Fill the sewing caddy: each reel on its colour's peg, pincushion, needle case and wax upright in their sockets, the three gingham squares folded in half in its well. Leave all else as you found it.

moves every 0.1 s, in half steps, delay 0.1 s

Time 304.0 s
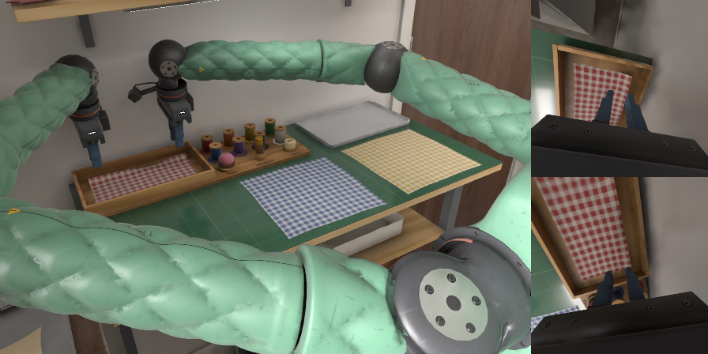C532 R443625499492599514453484587022e573582504 L399624475492599514452483586022e415570340

R506494496
hold
hold
hold
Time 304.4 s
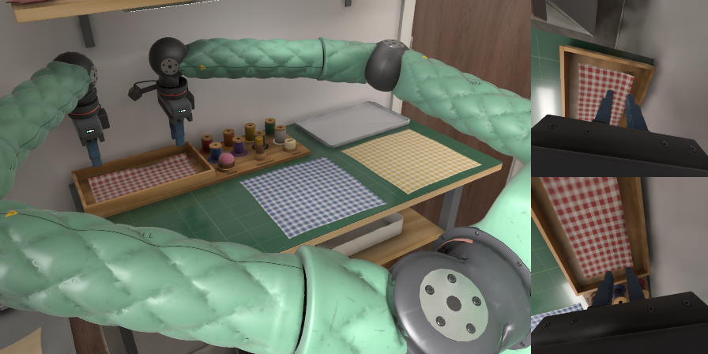C532 R443624498492599514453484587022e574582504 L400623474492599514452484586022e415570340

R507496493 L509496493
R515496489498500500503 L515494489500500500503
R523494482 L523494482498500500500
R530494477498500498505 L530494477498500500505
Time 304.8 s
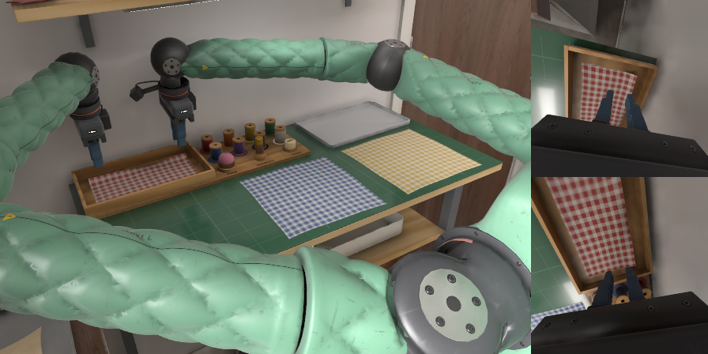C532 R445624497492599514453484587022e575582505 L401623472492599514452485587022e415570339

R538492469498500498500 L538494471498500498500
R543492464496500498503 L541492464498500498503e499504486
R551492458496500498500 L551492460496500498500e500502480
R556492453496500498504 L559492455496500498504e500504478
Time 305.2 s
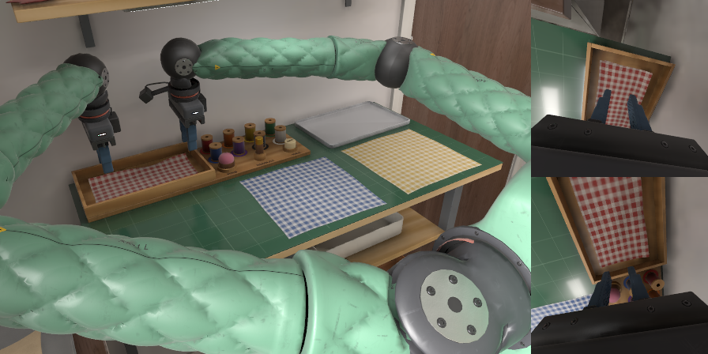C532 R453623489494599512453487587030e580581508 L409622466493599512452486587030e415571333

R564492449496500496500 L562492451496500496500e500508474
R568492444494500497504 L566490446496502496504e500510472
R568492446494500497500 L568492446496502496500e500512474
R572494450494500497500 L572494450494500497500e500508480
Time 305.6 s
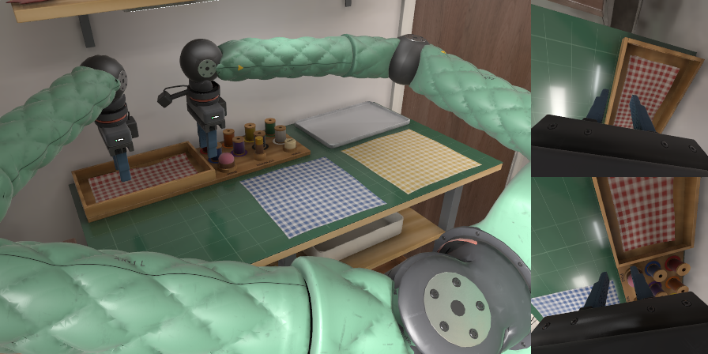C532 R466622478495600508452490587038e587581513 L423621455495599509453490587038e415572325

R575496462496500496500 L575496464e502500494
R580500477496500496500 L580500477496500498500
R590504493 L588502493496500498500
R595508506496500498500 L593506506496500496500
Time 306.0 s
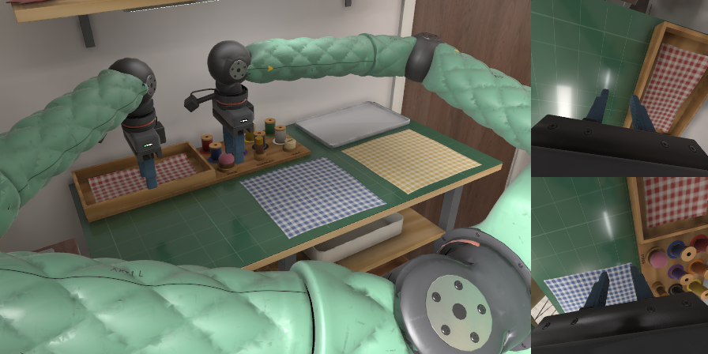C532 R483622471497600506452493588038e598582518 L439622447496600506452493588038e416572320

R597508512496500498500 L597508514e500480550
R597508514496500496500 L597510514498500498500e502476554
R599508514 L599510514498500498500e503476560
R599510514498500498500 L597510512496500498500e503478566
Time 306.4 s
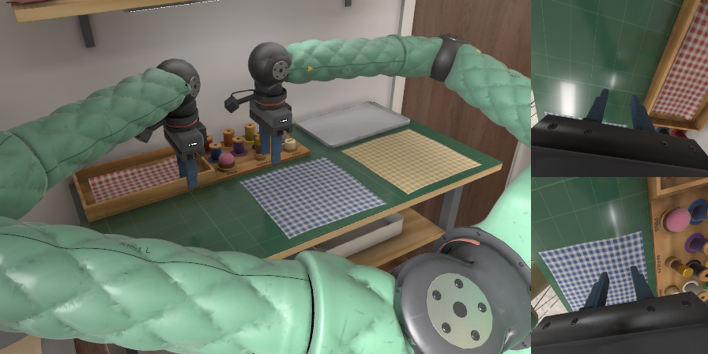C532 R504624473498600503452496588038e615585525 L460624450497600504452495588038e416568329

R597510514496500498500 L595508514e506476570
R600510516 L600510516498500498500e506478572
R595510514498500496500 L595508514498500496500e510480573
R591508513498500496500 L589508513e512482571
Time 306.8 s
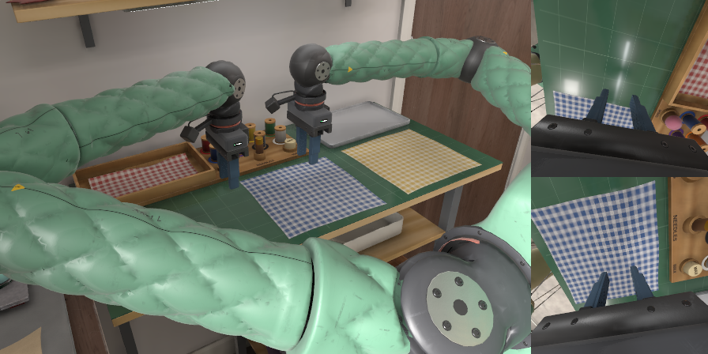C532 R525627476498600502452498588038e635588529 L481627453498600502452497588038e418562342

R585508511 L585508511498500498500e512482571
R573510510498500498500 L573510510e514488567
R557518507 L557518507498500498500e509496555
R539526505 L537526505e506506544
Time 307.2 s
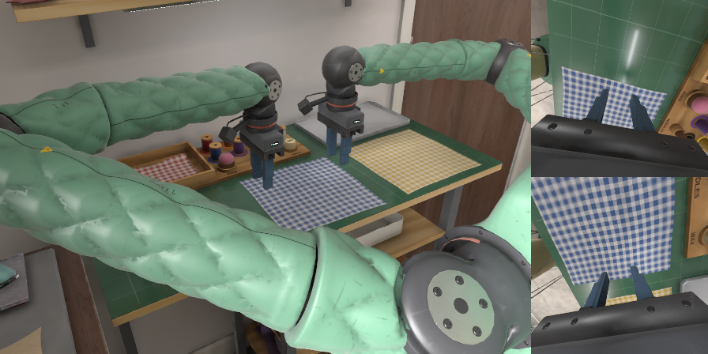C532 R542630478500600500452500588038e653591531 L497630455499600500452499588038e421557356

R522534502 L522534502e501512534
R512538501 L510538501e498518524
R504538500 L506538500e498520520
R502534498 L504534500
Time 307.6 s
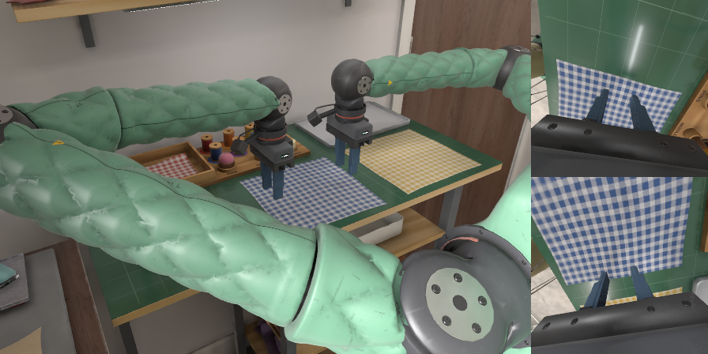C532 R546638479500600500452500588038e659595531 L501638456500600500452500588038e422558362

R502524498 L502524498
R504516498 L502514498
L502506498
R502500500 L504500500
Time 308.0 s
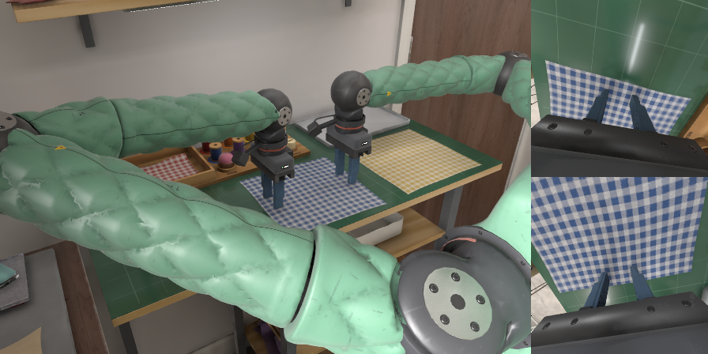C532 R546643479500600500452500588038e659599531 L501643456500600500452500588038e421561363

hold
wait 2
L502498498
R504500498
L502500500
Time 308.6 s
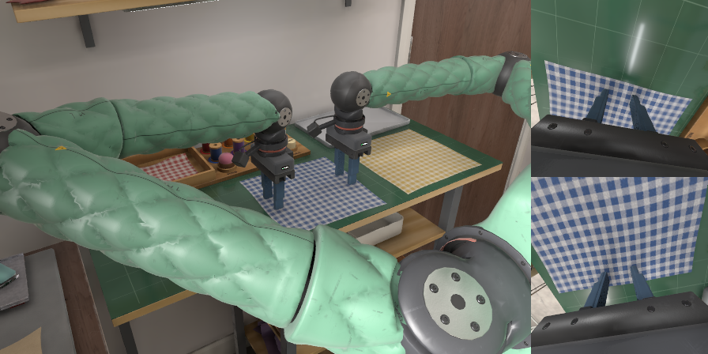C532 R546643479500600500452500588038e659599531 L501643456500600500452500588038e421561363

R502500500 L502500500
R502500500 L504500500
R502502498 L504500498
L502500498
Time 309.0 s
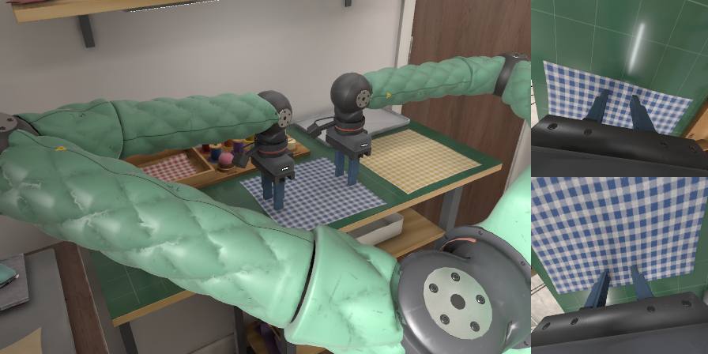C532 R546644479500600500452500588038e659600531 L501644456500600500452500588038e421562363

R502500500 L502500500
R502500500 L502500500
R502500500498500500490 L502500500500500500490
R502500500498500500490 L502500500500500500490
R502500500500500500490 L502500500500500500490
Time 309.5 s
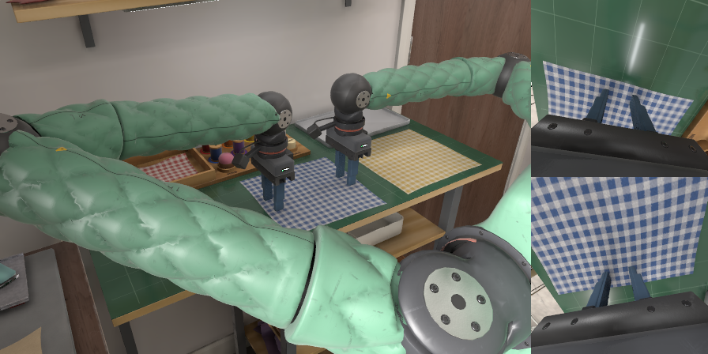C532 R546644479500600499452501588029e659600531 L501644456500600500452500588037e421562363

R504500498500500500490 L502500500500500500490
R504500498500500500490 L502500498500500500490
R502500500500500500491 L504500498500500500490
R502500500500500500493 L504500498500500500491
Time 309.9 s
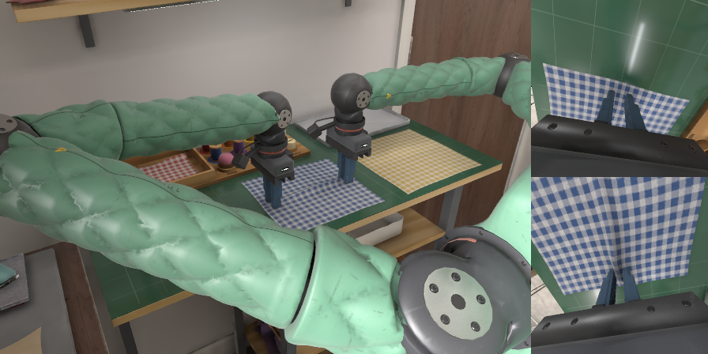C532 R546644479500600499452501588010e659600531 L501644456500600500452500588010e421562363

R502500500500500500495 L502500500500500500495
L502500500500500500495
L502500498500500500495
hold
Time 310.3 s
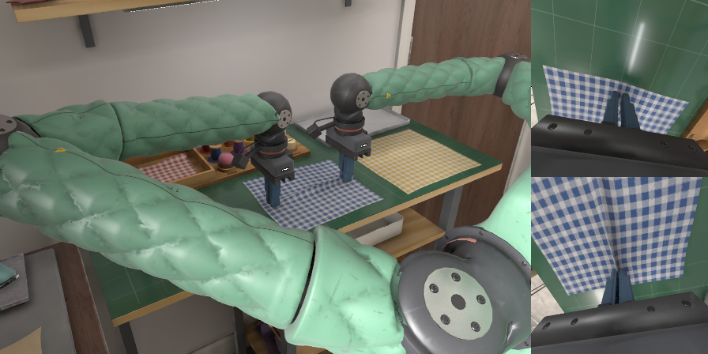C532 R546644479500600499452501588002e659600531 L501644456500600500452500588000e421562363

hold
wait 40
L502494500
L502490500
L504488500498500502500
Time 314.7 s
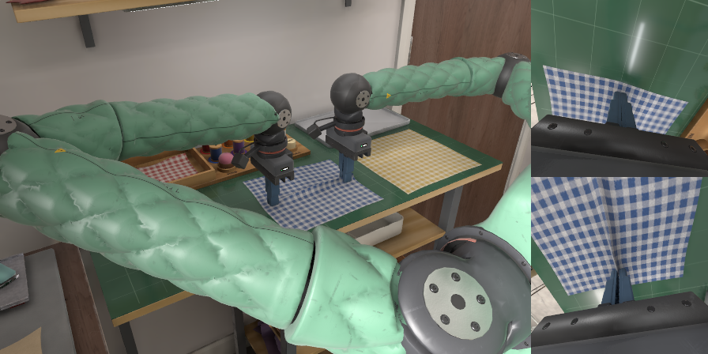C532 R546644479500600499452501588002e659600531 L501644456500600500452500588000e421562363

L504488500498500502540
L504490502500500500540
L502494500500500500540
L502496500500500500528
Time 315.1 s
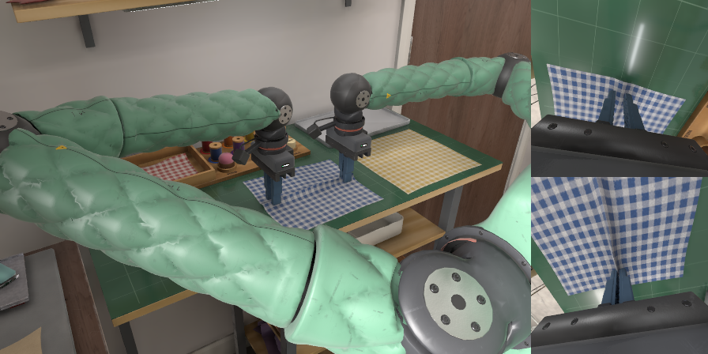C532 R546644479500600499452501588002e659600531 L502642456500600500452500588026e421561363

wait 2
L502498498
L502502498
L504504500
L504502500
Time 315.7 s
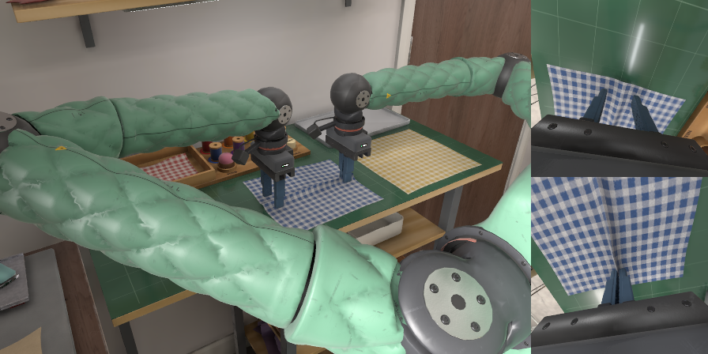C532 R546644479500600499452501588002e659600531 L501642456500600500452500588043e421562363

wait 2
L502498500
L502500500
L502502500
hold
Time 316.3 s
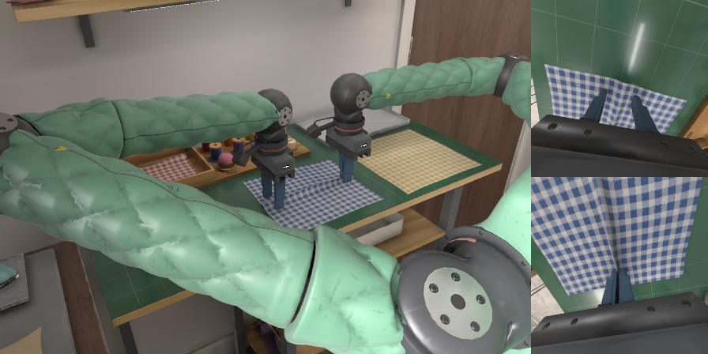C532 R546644479500600499452501588002e659600531 L501643456500600500452500588043e421562364

L504500498
L504500498
L502502500
hold
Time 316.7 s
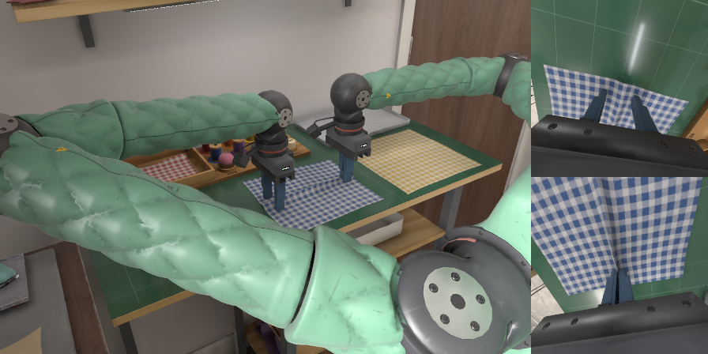C532 R546644479500600499452501588002e659600531 L502644456500600500452500588043e421562364

L502500500500500500490
L502500498500500500490
L502500498500500500490
L504500498498500500490
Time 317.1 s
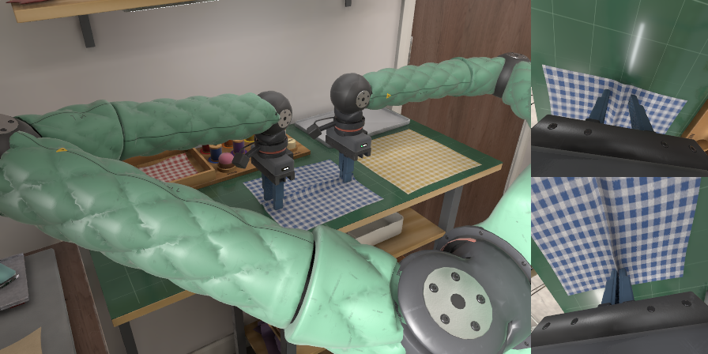C532 R546644479500600499452501588002e659600531 L501644456500600500452500588033e421562364

L504500498498500500490
L504500498500500500490
hold
L502500498500500500490
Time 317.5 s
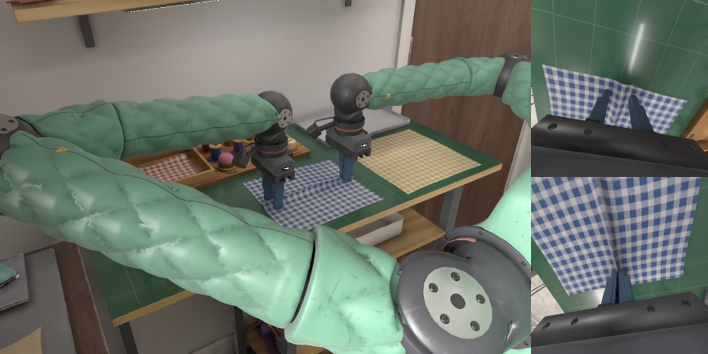C532 R546644479500600499452501588002e659600531 L501644456500600500452500588028e421562364

L502500500498500500490
L504500500498500500490
L504500498500500500490
L504502498500500500493
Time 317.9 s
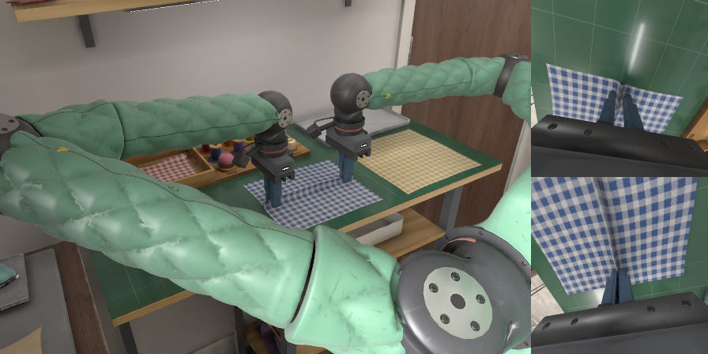C532 R546644479500600499452501588002e659600531 L501644457500600499452500588014e421562364

L502500498500500500494
hold
hold
hold
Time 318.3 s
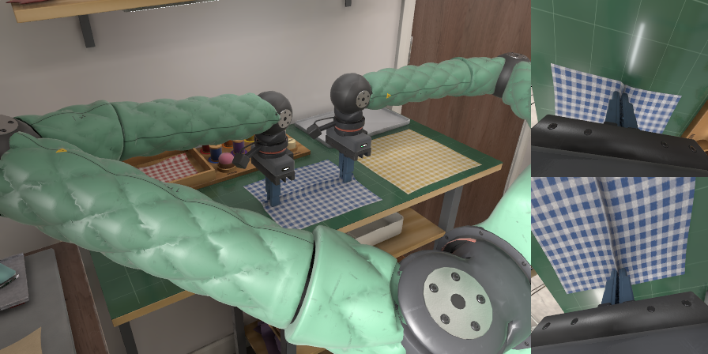C532 R546644479500600499452501588002e659600531 L502644456500600500452500588002e421563364

hold
hold
hold
hold
hold
hold
hold
L502502500
hold
L502500500
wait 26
R502492500 L502492500
R502484500 L502484500
R504472498 L502472498
R504464498 L504462498
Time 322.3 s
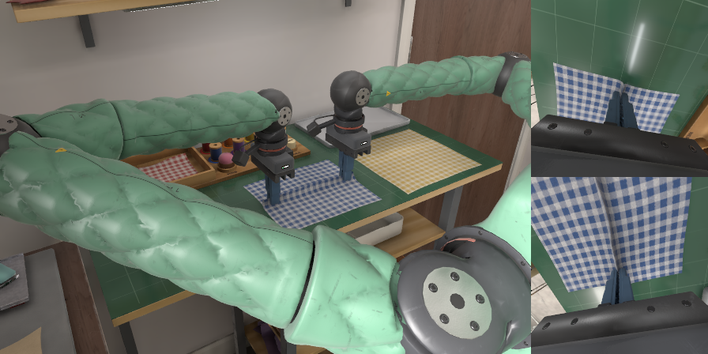C532 R546642479500600499452501588002e659599531 L501642457500600500452500588002e421562364

R504454498 L504452500
R502446498 L504446500e508480501
R502444500 L502442500e508476497
R502442500 L502440500
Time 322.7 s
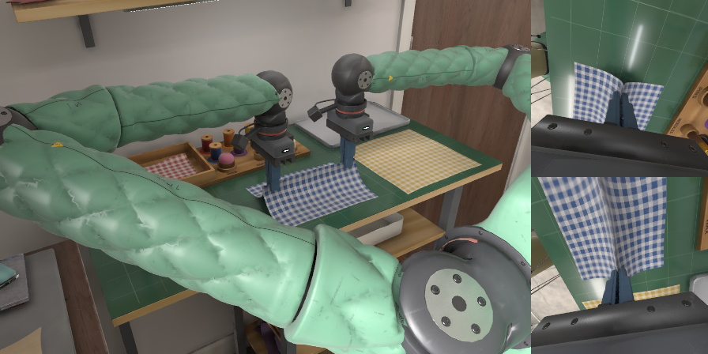C532 R546632479500600499452501588002e659595531 L502632456500600500452500588002e422559362

R502438500 L502438500
R502442498502500500500 L502442498
R496448494 L498446496e506484496
R487454491 L489454493e503488490
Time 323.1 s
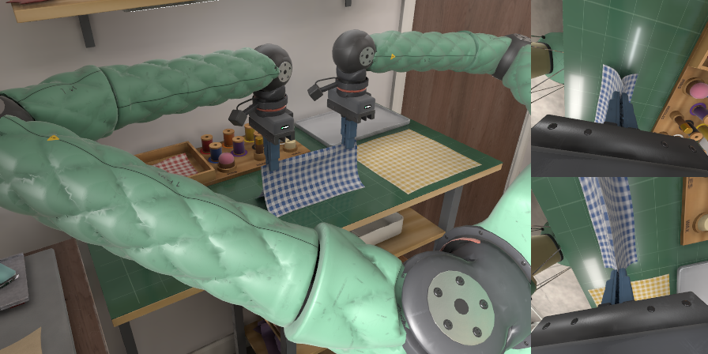C532 R546620479500600500452500588002e658588530 L501620456500600500452500588002e423554359

R477464488 L477462486e496502478
R464476481 L464476481e491512469
R446486472 L446486472e486522453
R431494466 L433492465e483530441
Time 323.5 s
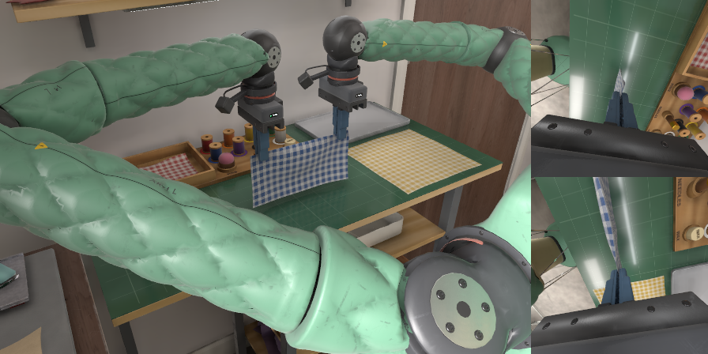C532 R539614476500600500452500588002e651583530 L495613453500600500452500588002e422553352

R425498462 L424498460500502502500e483538435
R423498462502500502500 L422498460e485540435
R422498460 L422496460e486540433
R424498460 L424496460e489540437
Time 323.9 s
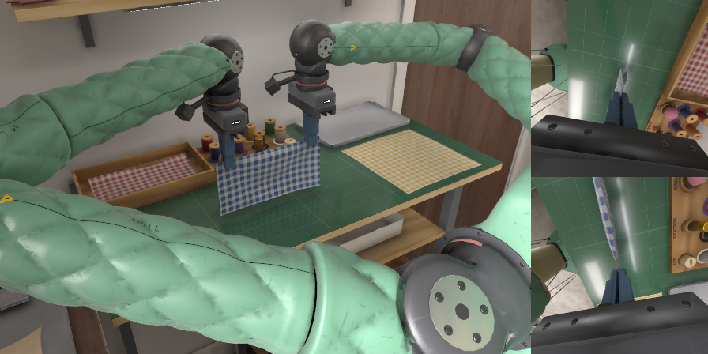C532 R521614468501600501452499588002e632581528 L477613445500600500453500588002e418560336

R422498460 L424496460e491540437
R420498460 L422498460e495536438
R420498460 L420498460
R420498460 L422496460502500502500
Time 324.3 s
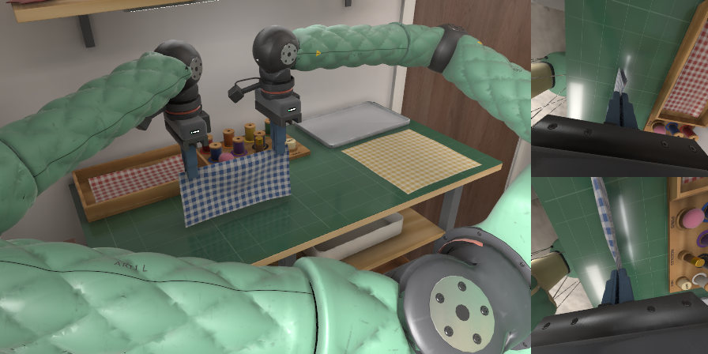C532 R503614460500600501452499588002e612579523 L460613437500600500453500588002e417569321

R423498462 L422496460
R423498462 L422498460
R427498464 L427498462e505528457
R433498467 L433496467e505520463
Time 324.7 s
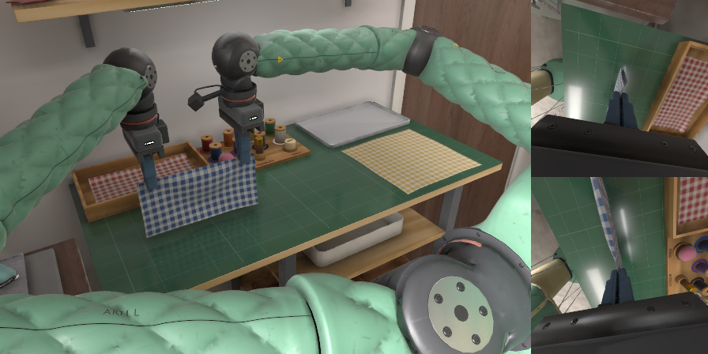C532 R485614451501600501452499588002e594577515 L441613428499600501453499588002e417578308

R442498481502500504500 L442496481
R451500494 L451498494
R463502509 L463500509500500502500
R468502523502500502500 L468500523502500502500
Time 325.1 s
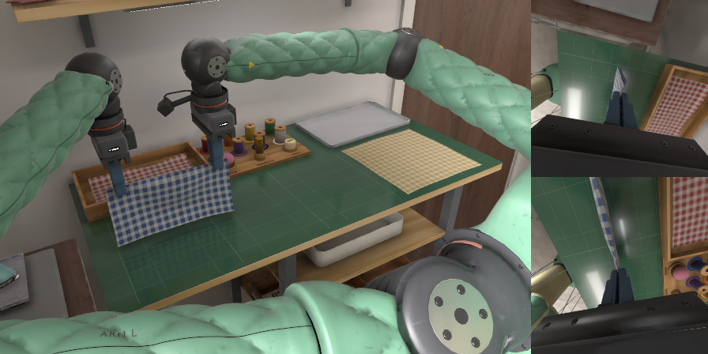C532 R472614449499600502452498588002e583577509 L429613425499600501453499588002e418581302

R471502535 L471502535504500504500
R473504540502500504500 L475502540
R476504544504500504500 L476502544502498502500
R478502546 L476504546504500502500e494482545
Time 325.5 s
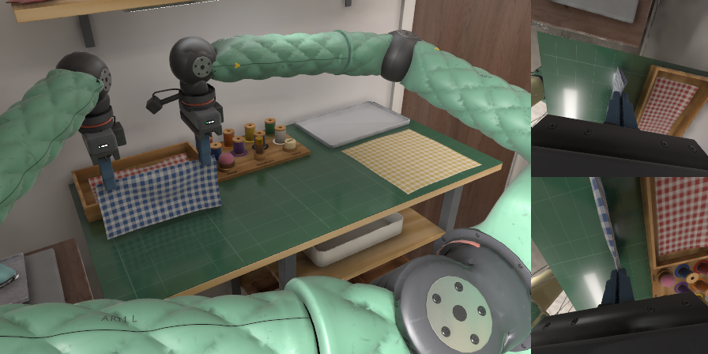C532 R465616456498600503452496588002e580577507 L422615433498600503453496588002e417580306

R476502546504500502500 L476504548504500504500e495478541
R478506544 L478504544
R479506542504500504500 L479504542504500502500
R481508540504500504500 L481506538504500502500
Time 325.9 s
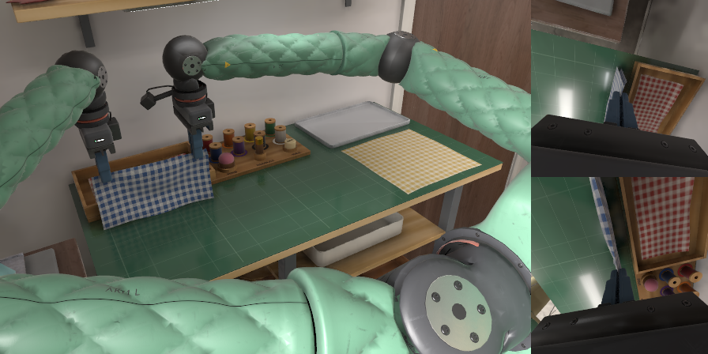C532 R460618467498600506452494588002e579578507 L416617443497600505452494588002e416576314

R483508536504500504500 L483510536504500504500
R483510534504500504500 L485512535504500504500
R483512534504500504500 L483512536506500503500
R483514534504500504500 L483514534506500503500
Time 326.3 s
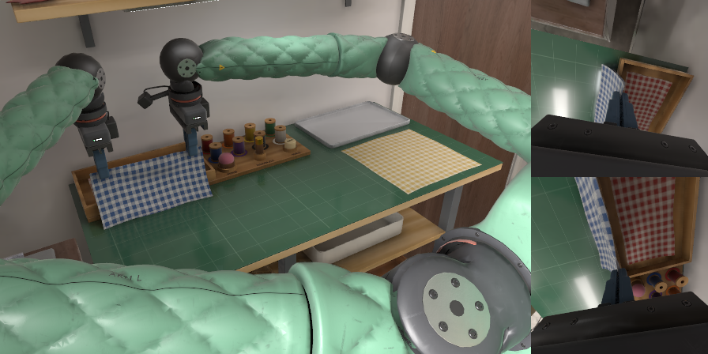C532 R455620475495600509452490587002e579579507 L412620452495600508453491588002e415575320

R483516534504500502500 L483514532e497496534
R485516531504500502500 L485516531502500502500e497496538
R486516529504500502500 L487516531504500502500e497500536
R487518531 L486518529504500502500
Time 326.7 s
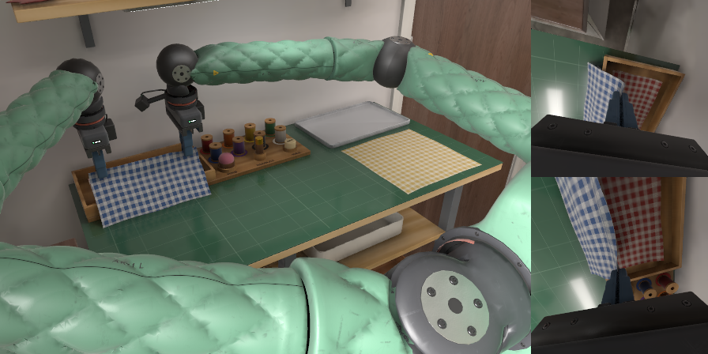C532 R451625482494599511452487587002e578581506 L408624459494599510453488587002e415574326

R484518529502500502500 L486516529
R486520529502500504500 L486518529502500504500
R487518531504500504500 L487518531
R487518531 L484516529504500502500
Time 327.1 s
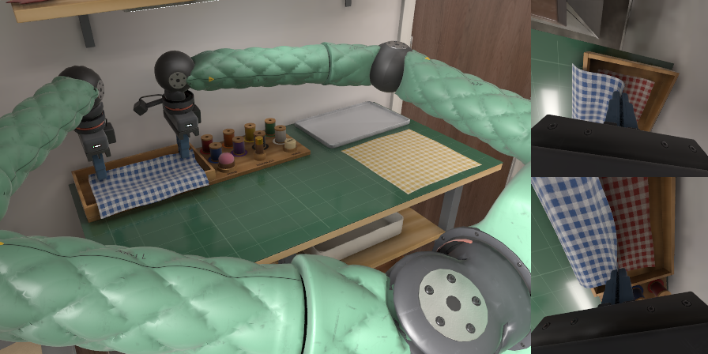C532 R448630489493599513453485587002e576583506 L404629466492599512453486587002e414575331

R484518529502500502500 L486518529504500502500
R486518527502500502500 L486520529e499502540
R486518529 L486516529502500502500
R486518529504500502500 L487516531
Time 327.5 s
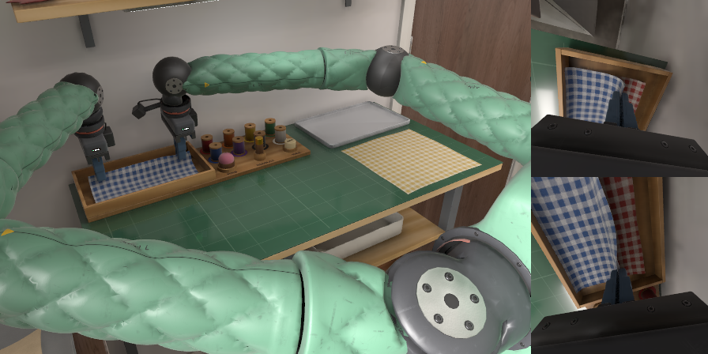C532 R444634496492599515453483587002e575585505 L401633473492599514453484587002e414575337

R486516527 L486516527502500502500
R488514523502500502500 L488514523504500502500
R494510519 L491510517
R497504512502500502500 L495506512502500502500
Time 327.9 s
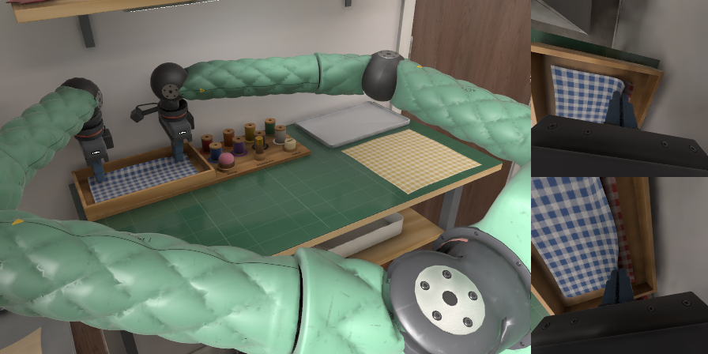C532 R441639502492598516453482586002e572588504 L397637478491598516453482586002e414576343

R498500506
L502496502
hold
hold
R504498500500500500520 L504496500500500500520
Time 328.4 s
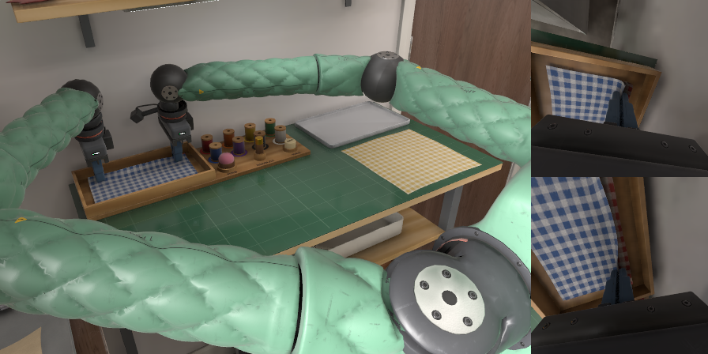C532 R440639503491598517453481586002e572588504 L397638480491598517453481586002e414577344

hold
hold
L502496498
hold
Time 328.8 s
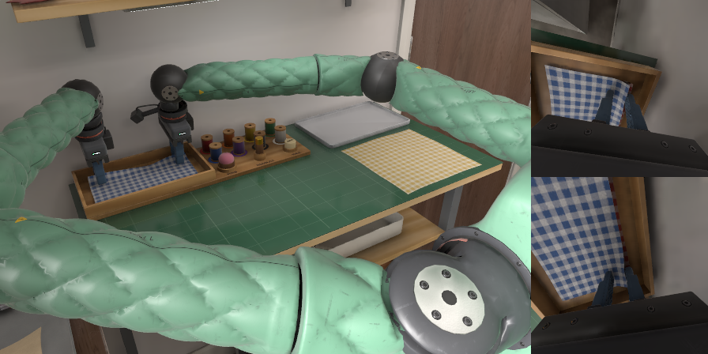C532 R440639503491598517453481586022e572588504 L397638480491598516453481586022e414577344

hold
R502496500
R500494504500500502500 L500494504
R498492506 L499492508
R499490508 L499492508
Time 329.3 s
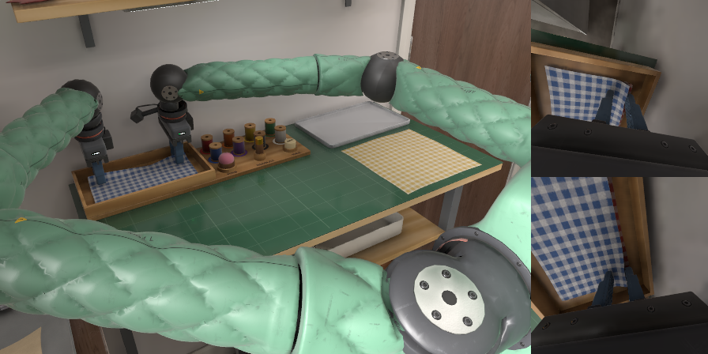C532 R440639503491598517453481586022e572588504 L396638480491598517453481586022e414577345

R498488506 L498490506
R500482504 L500482504e504492522
R502476502 L502474502e504492520
R504466500 L504466500e501498518
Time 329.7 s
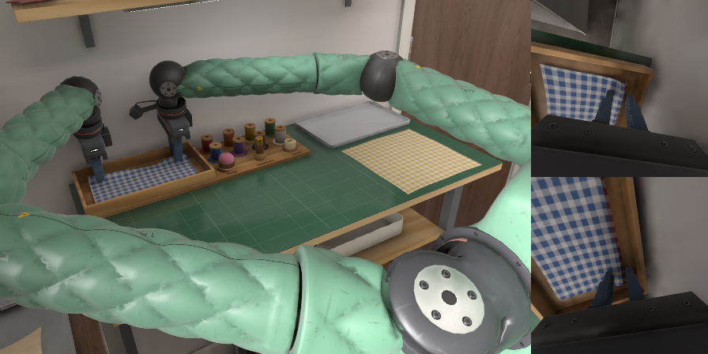C532 R439637505491598517453481586022e572588503 L396637482491598517453481586022e415575346

R504460496 L506460496e501496514
R511460483498500500500 L511460483e502490502
R518464470496500498500 L518462472498500498500e502494494
R520468470496500498500 L518468472496500498500
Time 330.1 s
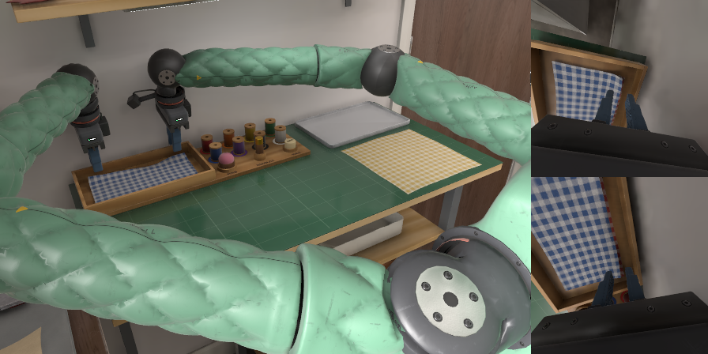C532 R440630504491598516453481586022e572584503 L396629480491598517453481586022e415573344

R516472477 L516472477496500498500
R515478483498500498500 L514478481
R511484487 L509484485
L505490494
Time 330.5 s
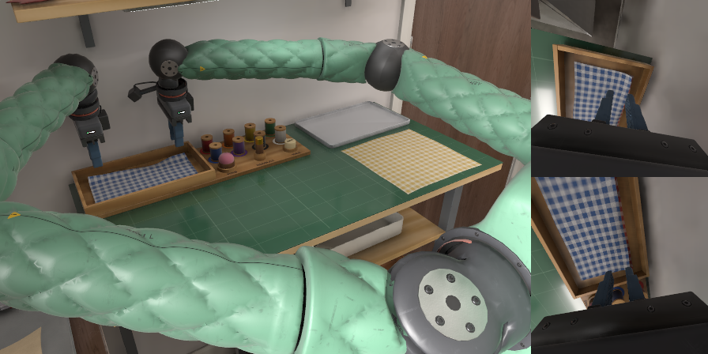C532 R443624499492599514453483587022e574581504 L399624475492599514453484587022e415572341

hold
L504496500
hold
R504496498
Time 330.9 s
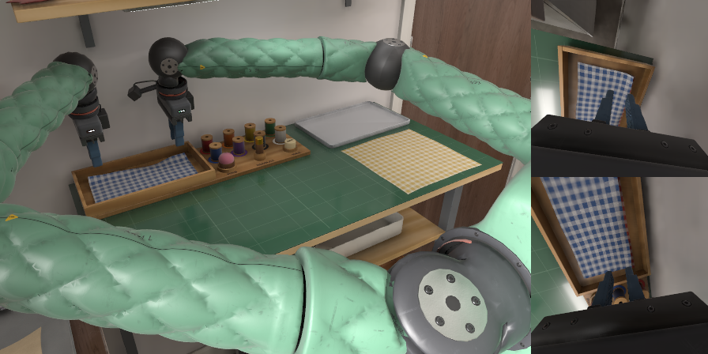C532 R443624498492599514453484587022e574581504 L400623474492599514453484587022e415572340

hold
hold
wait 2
L504496500e494528519
Le491540517
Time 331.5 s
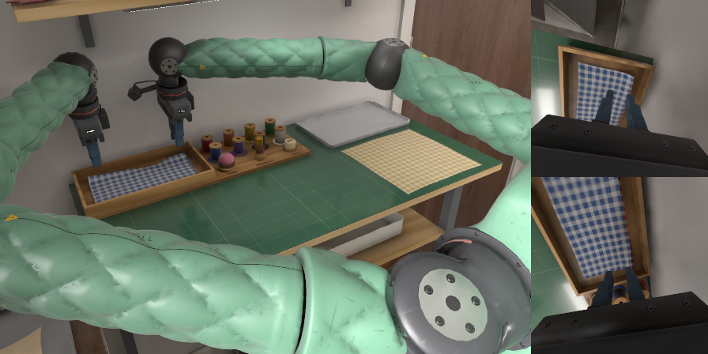C532 R443624498492599514453484587022e574581504 L400623474492599514453484587022e415572340

Le491542517
Le492544519
Le494540519
Le494540521
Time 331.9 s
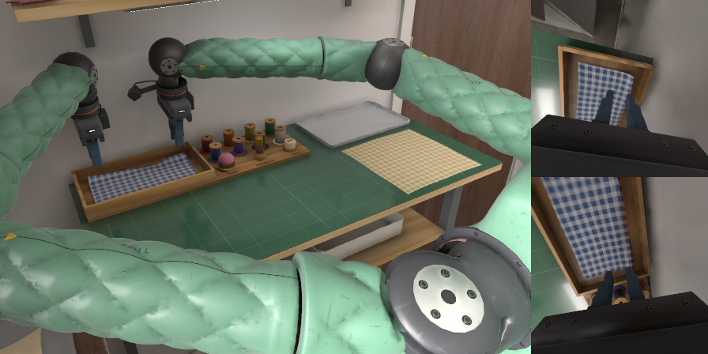C532 R443624498492599514453484587022e574581504 L400623474492599514453484587022e413579340

Le494542521
hold
hold
hold
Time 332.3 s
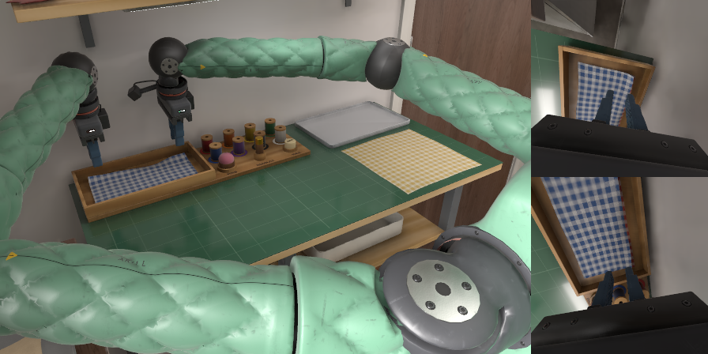C532 R443624498492599514453484587022e574580504 L400623474492599514453484587022e412586341

R510496495498500500500 L510494495498500500500
R517494489498500500503 L517494489498500498503
R525494484 L527494484
R532494477498500498505 L532494477498498500505
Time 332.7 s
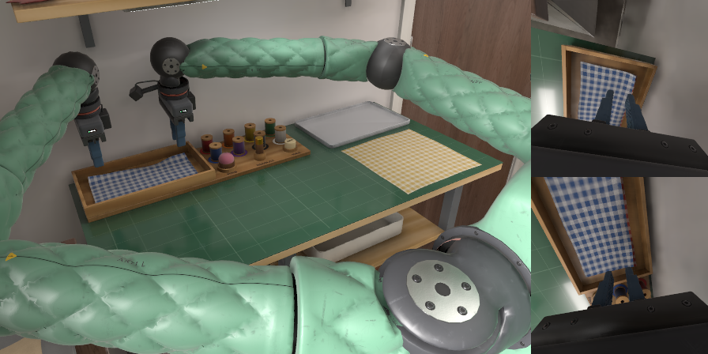C532 R445624497492599513453485587022e575581505 L401623473493599513453485587022e412586341

R542494472 L540494471498500500500
R550494468498500498504 L547492466498500498504
R557492461496500498500 L557492461496500496500
R565492457496500498505 L565492457496500496505
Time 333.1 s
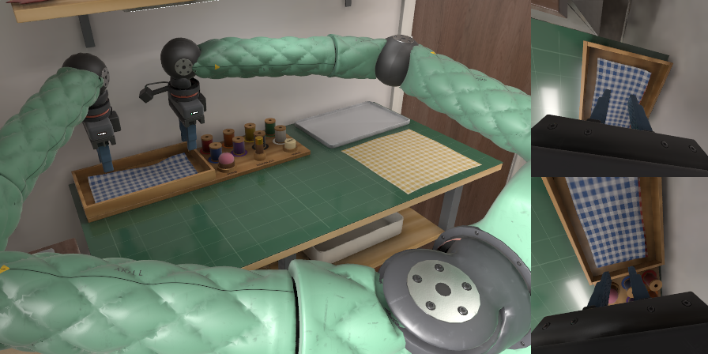C532 R453623491493599512452486587031e581580508 L409623467493599512453486587031e412587335

R570492452496500496500 L570492452496500498500
R574492448494500497504 L576490448496500498504e502500474
R576492448494500497500 L576490448496500496500e502500476
R576492452496500496504 L574490452496500496504e503500482
